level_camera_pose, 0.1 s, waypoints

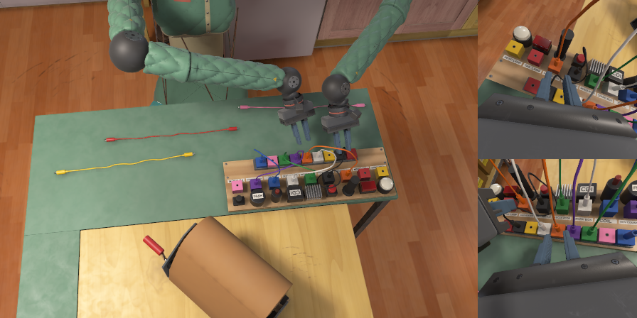R 250 1344 737, 30 71 -64, -90 0 -43, 23. L 381 1334 696, 22 71 -67, -95 0 -31, 23. Base. Camera 1451, 2 90 44, 100 -2 0
R562836434530571436410500457023 L595833424522571433405500469023 B500500500

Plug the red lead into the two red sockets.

R559833436531570435409501458023 L592830429522571433405499468023
